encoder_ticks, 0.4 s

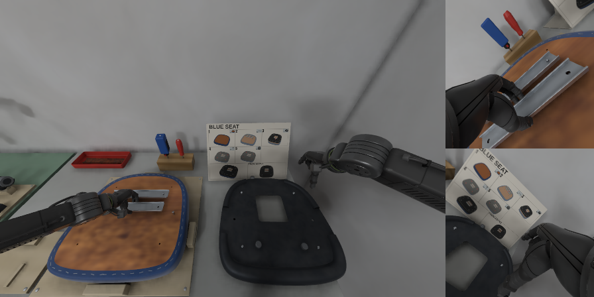R joints 61 78 -58 133 58 -75 56, 448 -277 1051, -1 0 -100, 100 0 -1, 61, tips 13 -10 103, 13 89 104, 5 37 62, -9 33 56, -18 33 50. L joints 39 86 -72 122 32 -40 63, 420 355 882, 0 0 -100, -100 1 0, 31, tips 13 -16 105, 19 -60 105, 5 -60 105, -9 -36 47, -18 -35 42. Torso joints 766. Base. Head 0 42. Camera 136 0 1443, 74 0 -67, 0 -100 0
2738,2936,1391,3563,2711,1198,2684,61,13,-10,103,13,89,104,5,37,62,-9,33,56,-18,33,50,2494,3029,1228,3436,2412,1591,2764,31,13,-16,105,19,-60,105,5,-60,105,-9,-36,47,-18,-35,42,766,0,0,2048,2047,2525

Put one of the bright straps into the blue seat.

2738,2937,1392,3564,2711,1198,2684,61,13,-11,103,12,89,104,5,37,62,-9,33,56,-18,32,51,2487,3036,1224,3444,2397,1595,2778,16,15,-36,100,18,-49,102,6,-52,103,-9,-36,46,-18,-35,42,766,0,0,2048,2047,2525
